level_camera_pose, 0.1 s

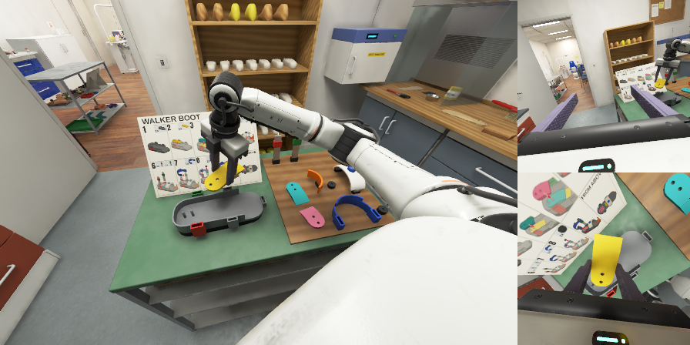R -113 363 398, -19 97 14, 74 23 -64, 57. L -490 165 -66, -6 7 100, 100 6 6, 128. Base. Head -35 42. Camera 525, 0 67 75, 100 0 0
R472591349481597514574523436057 L378541233494507600600506506128 B500500500 E500500

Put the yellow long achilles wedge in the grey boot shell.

R463597343481598507556517419047 E501500
